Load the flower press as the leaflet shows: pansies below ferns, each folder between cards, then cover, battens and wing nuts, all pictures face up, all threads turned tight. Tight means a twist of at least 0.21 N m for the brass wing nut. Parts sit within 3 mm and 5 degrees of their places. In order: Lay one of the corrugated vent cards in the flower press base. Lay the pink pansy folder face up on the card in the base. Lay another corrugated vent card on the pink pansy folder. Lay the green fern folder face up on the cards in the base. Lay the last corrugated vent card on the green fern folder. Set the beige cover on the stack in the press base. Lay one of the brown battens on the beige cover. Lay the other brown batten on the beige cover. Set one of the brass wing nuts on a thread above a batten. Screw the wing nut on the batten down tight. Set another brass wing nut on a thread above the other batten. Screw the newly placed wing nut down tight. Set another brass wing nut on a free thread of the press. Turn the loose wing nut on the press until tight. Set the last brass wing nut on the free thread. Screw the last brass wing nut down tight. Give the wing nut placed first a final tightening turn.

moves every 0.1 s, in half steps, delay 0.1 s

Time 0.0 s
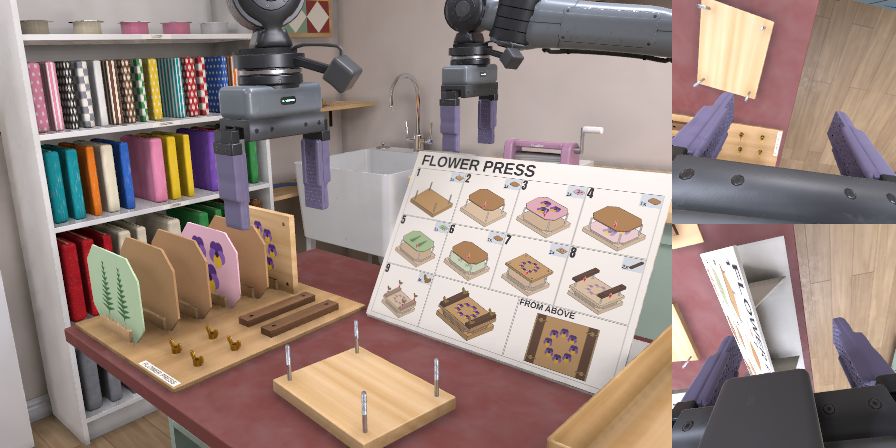C515 R555537509500600500571500570094e632497463 L485537404500600500429500429094e511440342

hold
R497488511504500502500
R493470530509502506500
R490456541512502509500
R490452546515502510500
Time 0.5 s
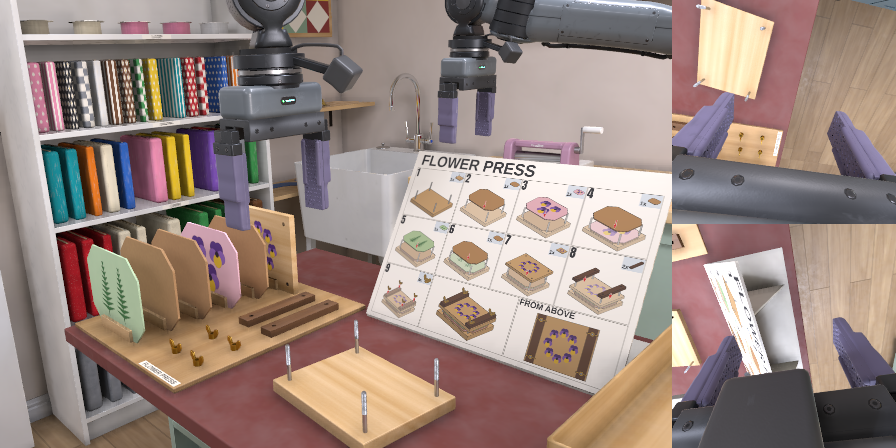C515 R554532514497600504572499570094e632496465 L485538404500600500429500429094e511440342

R492458540512500509500
R494466529509500506500
R496480516507502503500
hold
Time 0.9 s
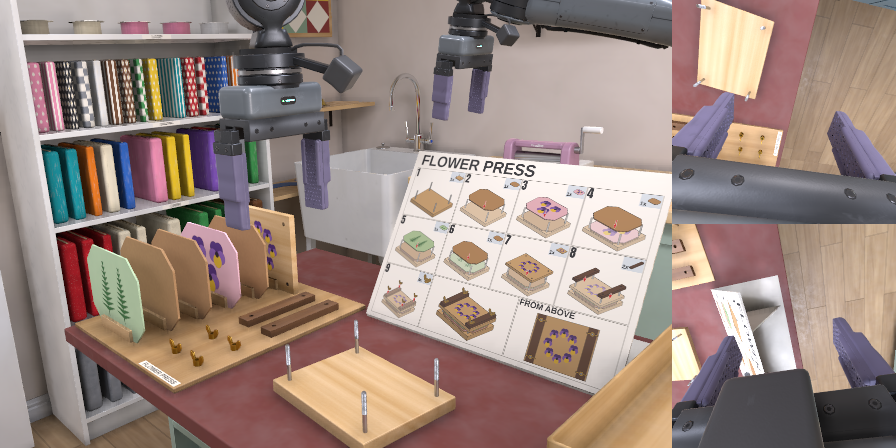C515 R552524521491599513572497569094e632494468 L485538404500600500429500429094e511440342

hold
hold
B503502496
B510508486
R498498501 B520515472
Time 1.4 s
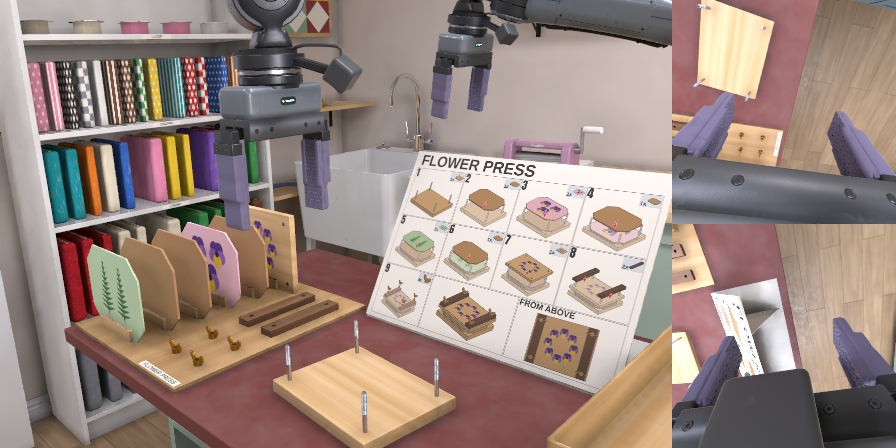C515 R553524522491599514573497569094e632493469 L485538404500600500429500430094e511440342

B531522458
B539528447
B545532439
B549534434
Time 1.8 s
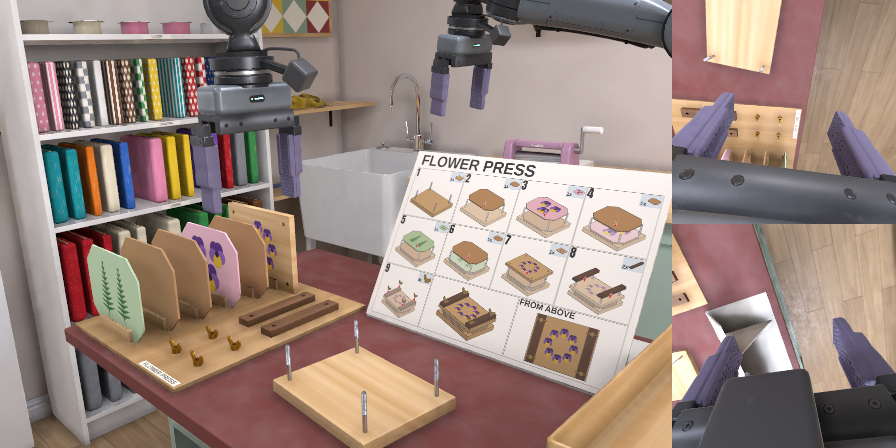C515 R555524535493599515580497559094e627493473 L473538427500600500421500439094e492440362

B552535431
B551535431
B548533435
R503502500500500500500 B543530441
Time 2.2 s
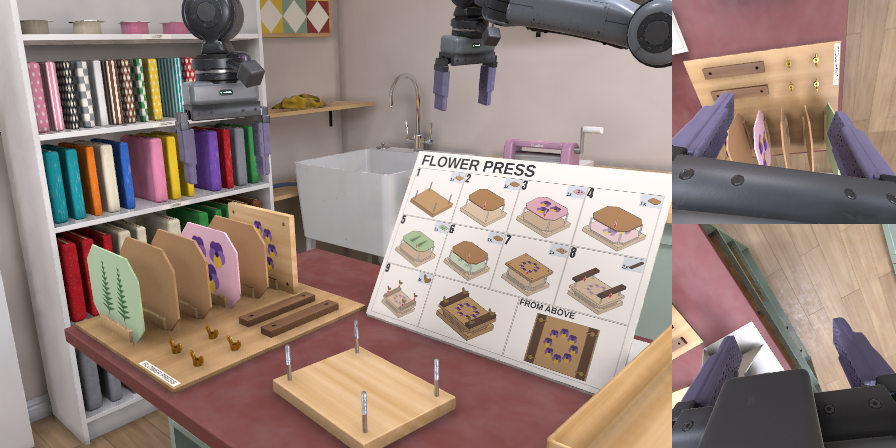C515 R562523557496599516591497541094e620493481 L460537468500600500410500457094e465440401

B536525450
R501500498 B528520462
B518513475
B508506488
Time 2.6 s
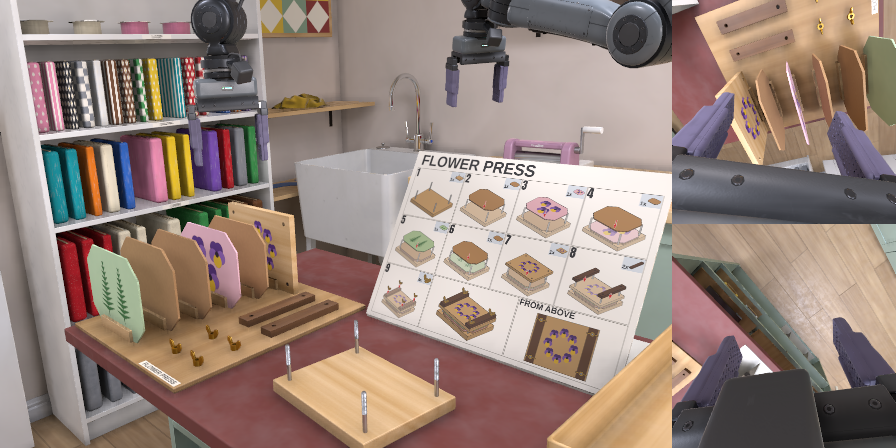C515 R571523573498599516596497527094e617494488 L456537501500600500404500471094e450440433

hold
hold
hold
hold
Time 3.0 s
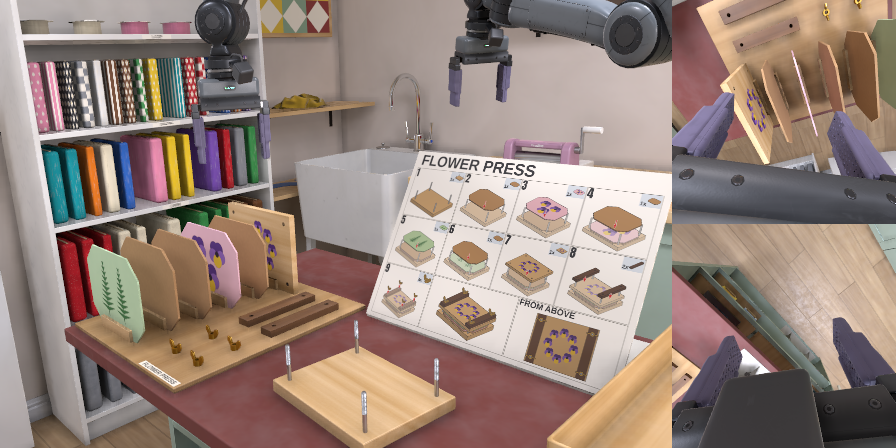C515 R573523574499599516597497525094e616494489 L456538504500600500404500473094e449440438

hold
E505501
E524505
E555511
E588517
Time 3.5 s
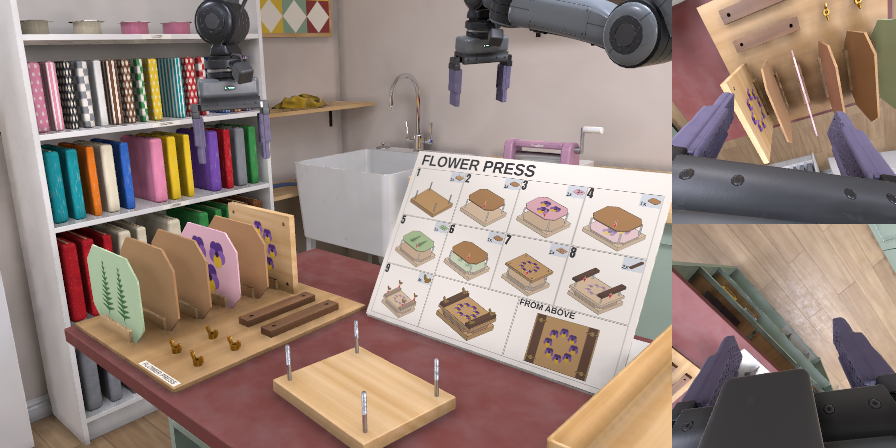C515 R573523574499599516597497525094e616494489 L456538505500600500404500473094e449440438

E615522
E629525
E628525
E612522
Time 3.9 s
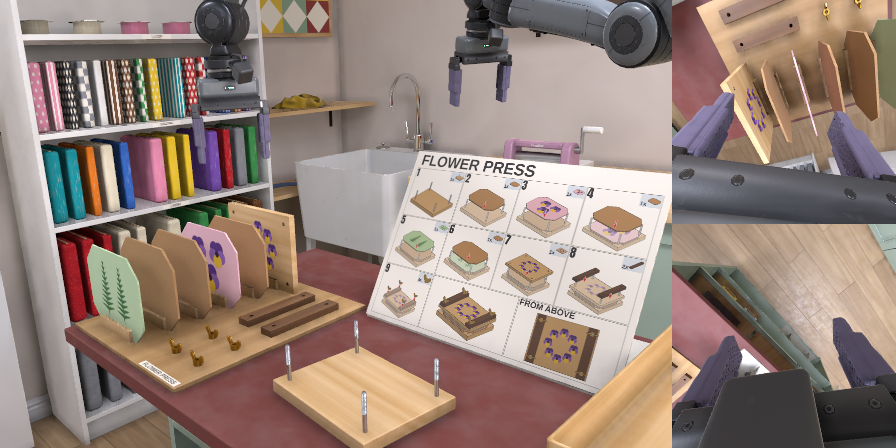C515 R573523574499599516597497525094e616494489 L456537505500600500404500473094e449440438

E583516
hold
hold
hold
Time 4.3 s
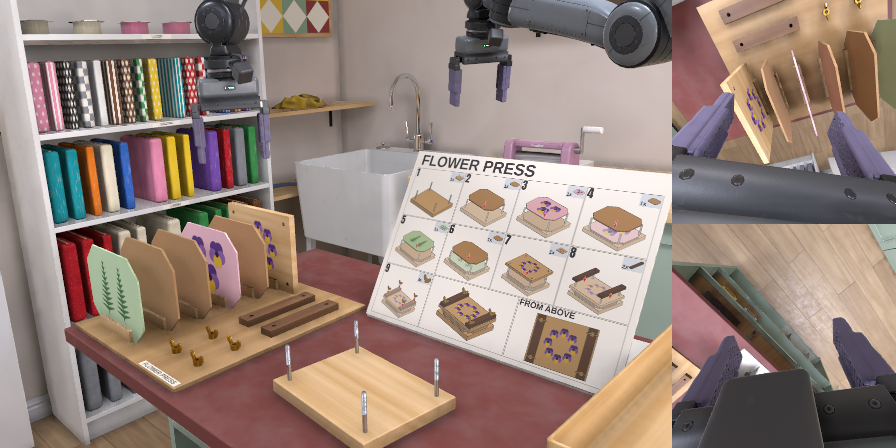C515 R573523574499599516597497525094e616494489 L456537505500600500404500473094e449440438

hold
hold
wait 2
L474518502504490501460
L448540506510478502460
